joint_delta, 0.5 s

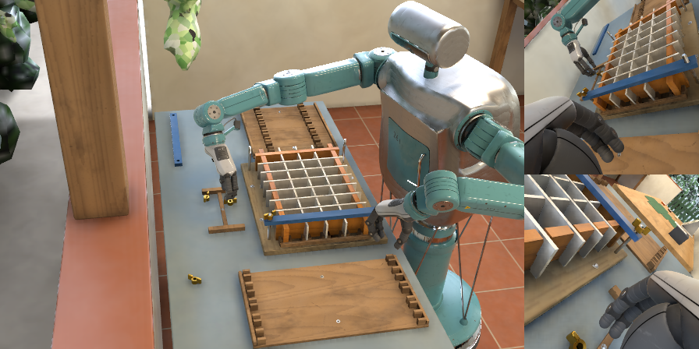R joints 97 12 -76 27 112 -79 -75, 673 -125 850, 0 0 -100, 6 100 0, 30, tips 15 24 124, 23 69 125, 6 69 126. L joints 134 81 -109 105 122 -72 -43, 466 351 968, 0 0 -100, -42 91 0, 33, tips 15 -23 124, 24 -70 125, 7 -71 125. Torso joints 187. Base. Camera 1235 1268 1933, -36 -74 -56, -91 42 2

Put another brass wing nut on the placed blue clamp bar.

R493505500511497508500501t500500500i500500500m500500500 L500500500499500500500499t500500500i500500500m500500500 B500500500
